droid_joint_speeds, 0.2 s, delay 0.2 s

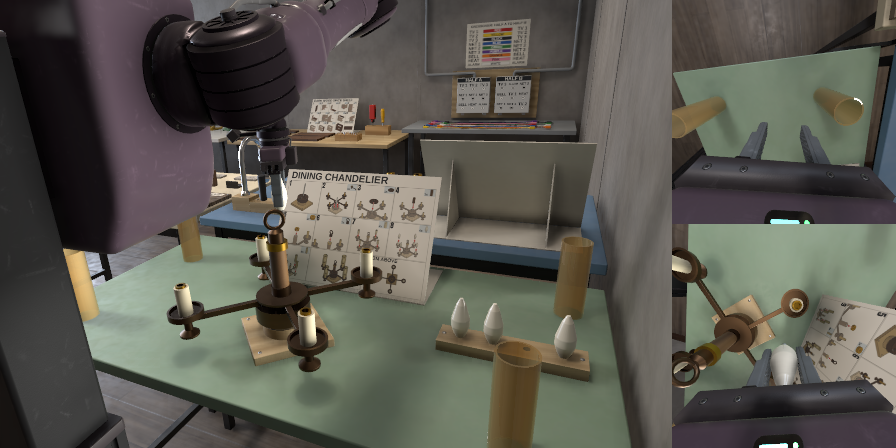R joints 110 10 -114 90 -71 21 -121, 482 -16 1036, -2 -2 -100, 94 33 -2, 33. L joints 112 58 -124 85 -77 12 9, 511 405 1018, 0 0 -100, 96 -26 0, 46. Torso joints 806. Base. Camera -360 -500 1308, 87 36 -33, 37 -93 -5

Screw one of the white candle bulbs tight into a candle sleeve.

[-0.20, -0.36, -0.17, -0.34, 0.19, -0.05, -0.35, 0.77, 0.00, -0.01, 0.00, 0.01, 0.00, 0.00, 0.01, 0.58, 0.000, 0.000, 0.000, 0.00]
